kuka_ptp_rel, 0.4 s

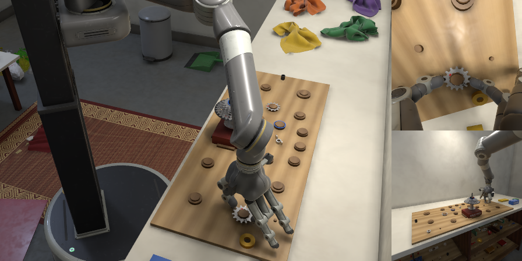R joints 31 94 -64 69 63 75 -59, 347 -595 29, 0 0 -100, 47 -88 0, 53, tips 0 -39 162, 30 125 157, 0 37 164, -30 125 157. Torso joints 912. Base. Camera 22 -1267 924, 21 74 -64, 96 -28 -1

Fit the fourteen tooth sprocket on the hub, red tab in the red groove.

PTP_REL {A1 0.17, A2 0.32, A3 0.16, A4 -0.37, A5 0.19, A6 -0.29, A7 0.21}
GRIP(50.5)
SET_thumb({thumb_x 0.0, thumb_y 5.7, thumb_z -3.6})
